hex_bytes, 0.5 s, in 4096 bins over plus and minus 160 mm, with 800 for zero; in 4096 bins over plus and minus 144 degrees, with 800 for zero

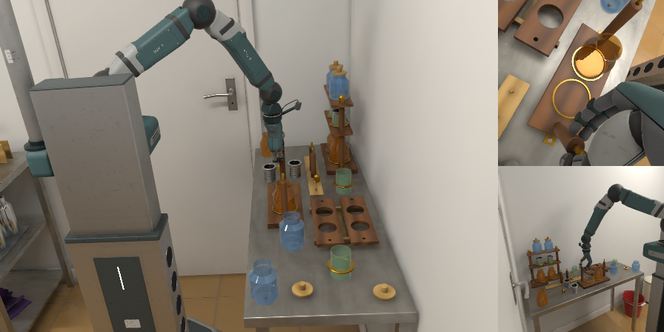R 57 688 1519, 18 80 57, -24 60 -76, 25, tips 15 27 124, 24 65 125, 6 68 125. Base. Camera 847, -4 43 90, 100 9 0

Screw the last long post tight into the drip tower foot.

7E98067FE800902952E58800800800800800800800800800800800800
